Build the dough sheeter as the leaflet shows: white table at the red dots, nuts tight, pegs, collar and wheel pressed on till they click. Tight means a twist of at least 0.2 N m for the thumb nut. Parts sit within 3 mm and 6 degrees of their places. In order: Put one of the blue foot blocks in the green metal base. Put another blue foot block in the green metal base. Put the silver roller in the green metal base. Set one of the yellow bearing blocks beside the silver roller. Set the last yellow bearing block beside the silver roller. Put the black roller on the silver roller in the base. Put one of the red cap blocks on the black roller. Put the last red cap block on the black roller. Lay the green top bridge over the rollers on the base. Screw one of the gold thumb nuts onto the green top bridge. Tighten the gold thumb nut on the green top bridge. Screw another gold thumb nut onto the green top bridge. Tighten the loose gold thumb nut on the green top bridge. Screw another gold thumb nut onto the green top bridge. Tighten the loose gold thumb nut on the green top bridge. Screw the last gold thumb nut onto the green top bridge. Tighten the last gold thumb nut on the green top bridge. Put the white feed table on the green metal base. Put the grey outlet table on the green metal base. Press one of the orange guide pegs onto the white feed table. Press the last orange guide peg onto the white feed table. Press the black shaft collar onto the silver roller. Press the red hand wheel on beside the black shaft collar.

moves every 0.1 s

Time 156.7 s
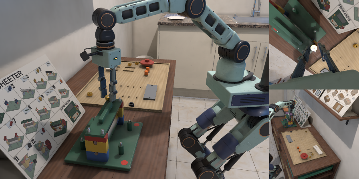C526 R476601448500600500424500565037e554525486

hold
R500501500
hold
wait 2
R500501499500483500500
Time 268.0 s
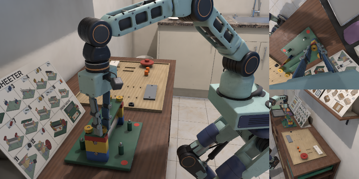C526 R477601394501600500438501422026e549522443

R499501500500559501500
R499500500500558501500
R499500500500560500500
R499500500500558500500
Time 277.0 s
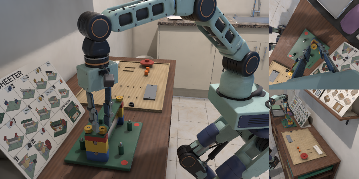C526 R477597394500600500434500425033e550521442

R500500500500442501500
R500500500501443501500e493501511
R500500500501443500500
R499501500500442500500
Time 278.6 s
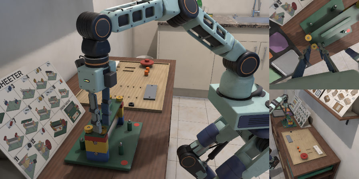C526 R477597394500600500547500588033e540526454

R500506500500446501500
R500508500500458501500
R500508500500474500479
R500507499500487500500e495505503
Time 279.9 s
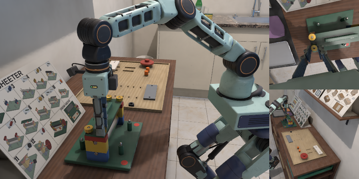C526 R477601394500600500519500598025e538527456

R500501499499556500500
R500501499499559500500
R500501499499559500500
R500501499499559500500
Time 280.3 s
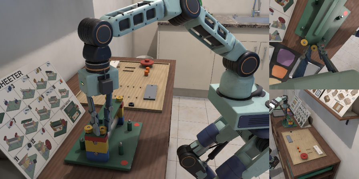C526 R477601394500600500588500548025e541525454

R499501499500559500500
R499501499500558499500
R499501499499558500500
R499501499499560500500
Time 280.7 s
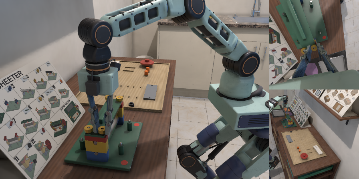C526 R477601394500600500593500463024e544523450

R499501499499560500500e504498495
R499501499499558500500
R499501499499559500500
R499501499499558500500
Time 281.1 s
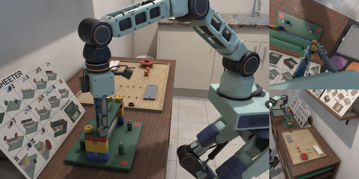C526 R477601394500600500531500405024e546522447

R499501499499559500500
R499500499499559500500
R499500499499559500500
R499500499499559500500
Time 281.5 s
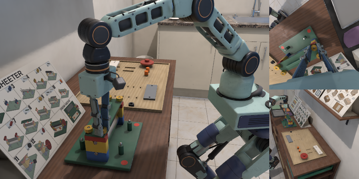C526 R477601394500600501446501416024e549522443

R499500499499558501500
R499500499499558501500
R499500499499559501500
R499500499499559501500
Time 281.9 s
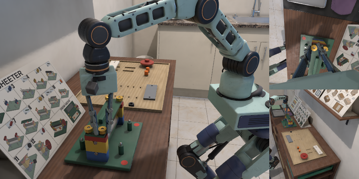C526 R477601394501600500401501487024e551522439

R499500499500557501500
R499500499500553500500
R499500499500545501514
R500500499500527501509
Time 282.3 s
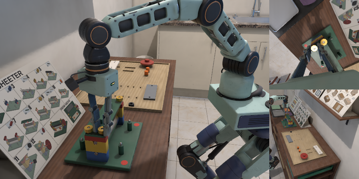C526 R477601393500600500417500555031e553522436

R500500500500510500500
hold
hold
hold
R500496500500492500500
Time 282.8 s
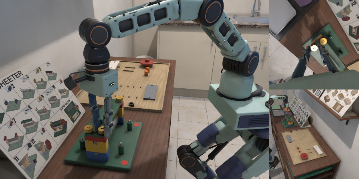C526 R477601393500600500419500558033e553522435

R500491500500482500500
R500490501500467500500
R500493501500453500500
R500497500500447500500
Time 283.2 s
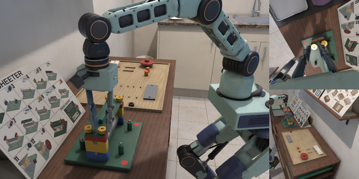C526 R477598394500600500401500516033e553521438

R500499500500446500500
R500500500501447500500e494500510
R499500500500446501500
R500500500500446500500
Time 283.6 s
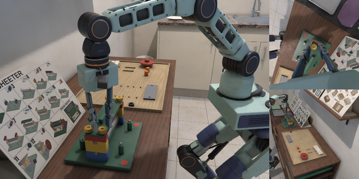C526 R477598393500600500415500448033e550521442

R500500500500447500500
R500501500500447500500
R500500500501446500500
R500500500501446500500
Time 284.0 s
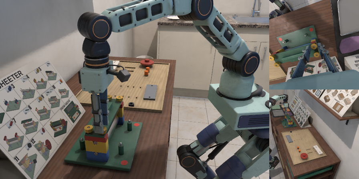C526 R477598394500600500489500401033e548521444

R500500500500447500500
R500500501500447500500
R500500500500446500500
R500501499500447500500
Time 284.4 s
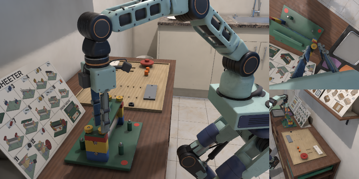C526 R477598393500600500564500423033e546522448

R500500500500447500500
R500500500501446500500
R500500501501446501500
R500500500500446500500
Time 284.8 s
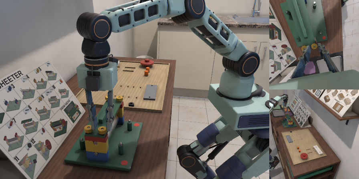C526 R477598394500600500600500492033e544523450

R500500500500446500500
R500503500500446500500
R501506500500448500500e492506509
R500508500500461500500
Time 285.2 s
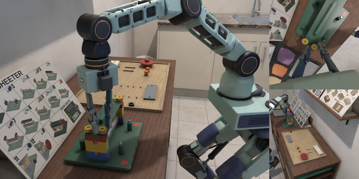C526 R477599394500600500575500566033e541525453

R500509500500475500479
R500507499500488500500
R500503500
hold
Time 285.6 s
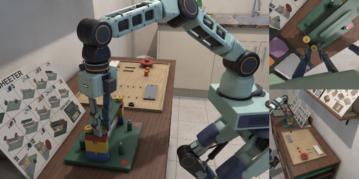C526 R477601394501600500558500582026e540526454

R499501500
hold
hold
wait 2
R499501500500511501500
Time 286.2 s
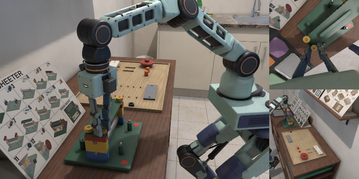C526 R477601394501600500558500582025e540526454

R499501500500523501500
R499501499500538500500
R499500499500550500500
R499500500500554500500
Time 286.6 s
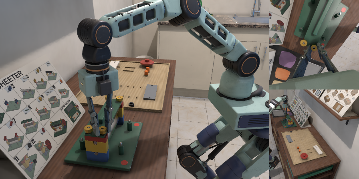C526 R477601394500600500591500542025e542525452

R499500500500556500500
R499500500500556500500
R499500500500555500500
R499500500500555500500
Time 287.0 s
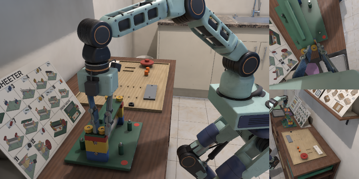C526 R477602394500600500592500461025e544523449

R500500500500556500500
R500500500500556501500
R500500500500556500500
R500500500500555500500
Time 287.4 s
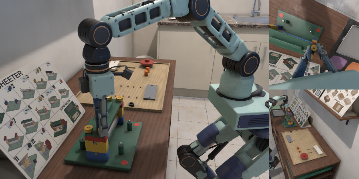C526 R477602394500600500533500406024e547522446

R500500500500556500500
R500500499500556500500
R500500499499555500500e504499495
R500500499499555500500
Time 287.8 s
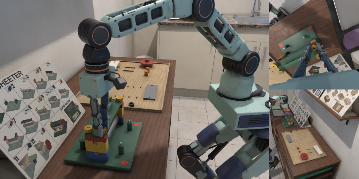C526 R477602394500600500461500408024e549522442

R500500499500553500500
R500500498500543500500
R500500498499530500500
R500500498499515500500
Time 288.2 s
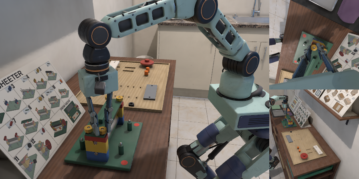C526 R477602394500600501411501455024e551522440

R500500498500505500500
hold
hold
R500500498499512501500
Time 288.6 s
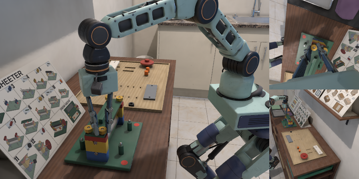C526 R477602394500600501407501463024e551522439

R500500498499523501500
R500500498500518500500
hold
hold
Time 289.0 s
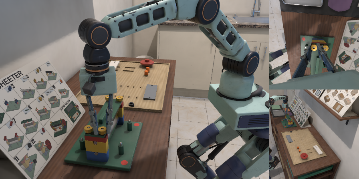C526 R477602394500600501401501486024e551522438

hold
R500500498499513500500
R500500498499524501500
R500500498499519501500
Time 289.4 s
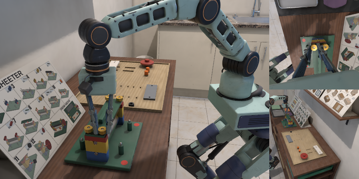C526 R477602394500600501400500503024e552522438

hold
R499500498
hold
R499500498500503500500
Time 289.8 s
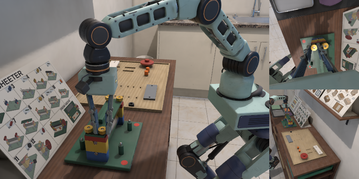C526 R477602394500600500400500509024e552522437

R499500498500514500500
R499500498499524500500
R499500498499518501500
R499500498499508501500
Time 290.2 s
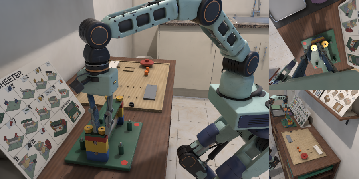C526 R477602394500600500405500530025e553522436

hold
hold
R499500499500501500515
R499500499500501500508
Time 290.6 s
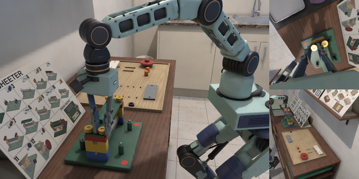C526 R477602394500600501405500532025e553522436

hold
hold
hold
hold
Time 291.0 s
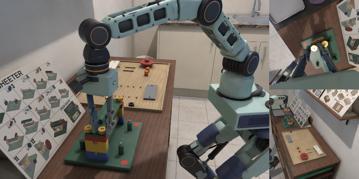C526 R477602394500600500406500533033e553522436

R500485502
R498471507
R493471523500499500500
R487482539500498500500
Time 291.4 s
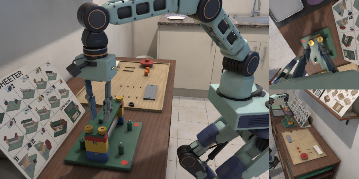C526 R475592400500600500405500532033e553520439

R484495549500498500500
R483503551500498500500
R483509550500497500500
R483510550500497500500
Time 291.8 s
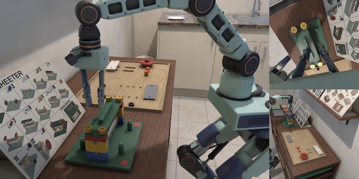C526 R467594422500600500404500528033e551517448

R483510551501498500500
R484510550501498500500
R484510550500498500500
R483509552500498500500
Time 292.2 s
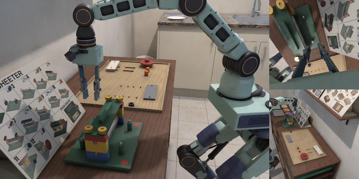C526 R460598444500600500403500525033e547518457

R483510551500497500500
R484511550501497500500
R484510551501498501500
R485510552501498501540
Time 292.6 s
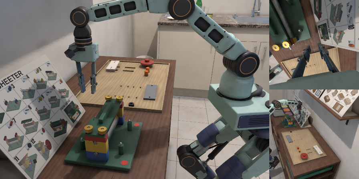C526 R454602463500600500402500522033e541522466

R486510552500498500540
R487510552500498500540
R488510552500498500531
R490510552501497501500
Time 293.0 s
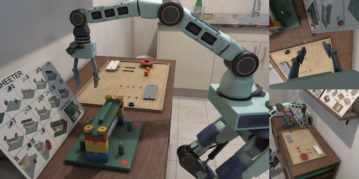C526 R448606485501600500402501519072e534529477

R492511552501497501500
R496510552
R501510551500498500500
R504510547
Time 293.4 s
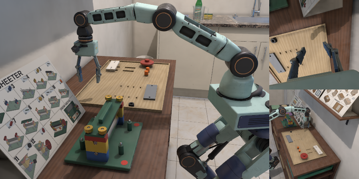C526 R446611511500600500401500515076e531536488

R504511536501498500500
R502512523
R501508510
R501503503
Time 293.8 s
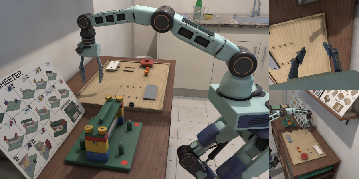C526 R447615519500600500401500513076e531539493

R500500500
hold
hold
hold
B499498500
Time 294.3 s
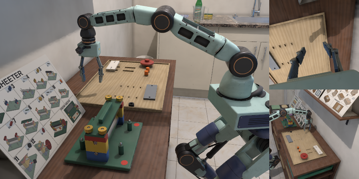C526 R447615519500600501401500513076e531538493

B498495500
B497491500
B497488500
B496484500
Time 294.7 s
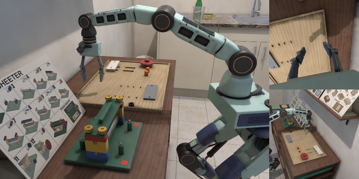C526 R448615522500600501401500513076e531538497

B494481500
B493478499
B492475499
B491473500
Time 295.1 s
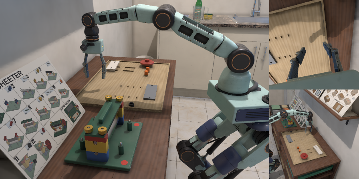C526 R449615532500600501401500513076e533538506

B490470500
B490468500
B490466500
B489465500
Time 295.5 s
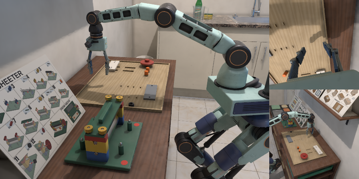C526 R452615546500600501401500513076e536538520

B488463499
B488461499
B488461499
B488461500
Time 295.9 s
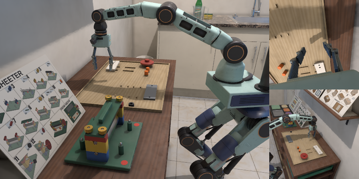C526 R455615561500600501401500514076e540538538

B488461500
B488462500
B488462499
B489463499
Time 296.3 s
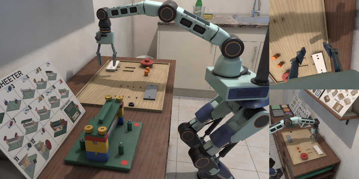C526 R459615579500600501401500514076e543538555

B489464500
B489466500
B490467500
B491470499
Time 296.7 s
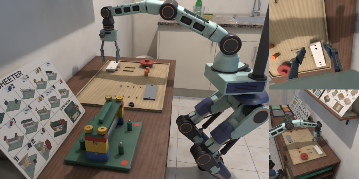C526 R463615597500600501401500514076e546538570

B491472499
B492475500
B493477500
B494481500
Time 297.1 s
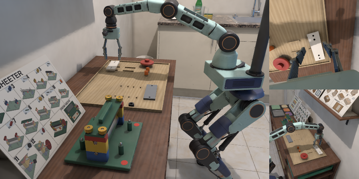C526 R465615608500600501401500514076e549538582

B495484500
B496488500
B497491500
B498494500
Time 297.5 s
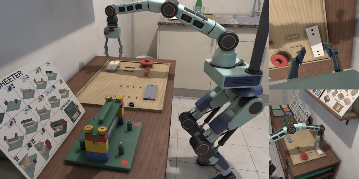C526 R466615614500600501401500514076e550538588

hold
hold
hold
R496510500
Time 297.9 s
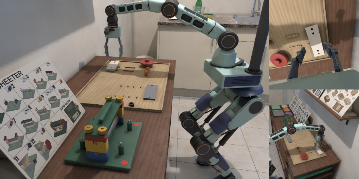C526 R467615615500600501401500514076e550538588

R493520499499500500500
R494527499
R496525500
R499520500
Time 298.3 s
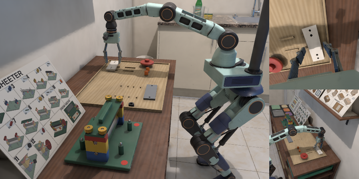C526 R464624615500600500401501514076e548545589

R500515500
R500507500
hold
hold
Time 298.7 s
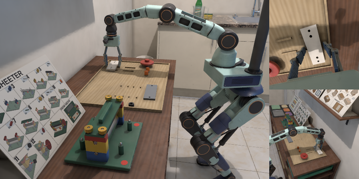C526 R464629615500600500401500514076e547545589

R500499500500500500468
hold
R500500500
hold
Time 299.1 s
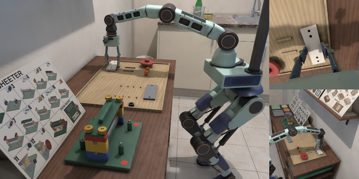C526 R464628615500600500401500514058e547545589

hold
hold
hold
hold
